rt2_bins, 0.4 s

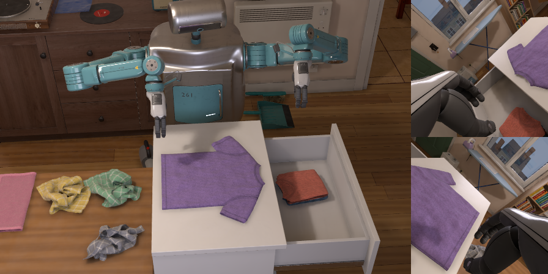R 457 -135 347, 0 0 -100, 100 0 0, 40, tips 15 20 124, 21 74 125, 4 75 125. L 431 340 430, 0 0 -100, -100 0 0, 40, tips 15 -19 125, 21 -74 125, 4 -74 125. Base. Camera 1986 -30 1600, -76 2 -65, 5 100 -2

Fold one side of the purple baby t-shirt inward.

0 129 131 125 128 128 128 148 128 128 128 128 128 128 128 128 128 127 133 124 128 128 128 149 128 127 128 128 128 128 128 128 128 128 128 128
